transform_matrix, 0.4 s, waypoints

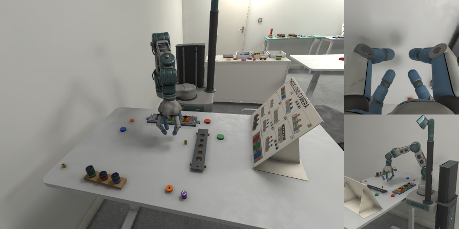R 527 -5 80, 14 0 -99, 66 75 9, 44, tips 0 -31 157, 32 0 157, 0 32 158, -32 0 158. Base. Camera 1165 189 568, -82 -23 -52, -23 97 -7
matrix: -0.742 0.656 0.139 0.527 0.662 0.749 -0.004 -0.005 -0.106 0.089 -0.990 0.080; gripper: 0.044; thumb: 0.000 -0.031 0.157; index: 0.032 0.000 0.157; middle: 0.000 0.032 0.158; ring: -0.032 0.000 0.158
base: 0.000 0.000 0.000

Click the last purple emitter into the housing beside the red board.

matrix: -0.756 0.605 0.248 0.666 0.629 0.777 0.023 0.054 -0.179 0.173 -0.969 0.083
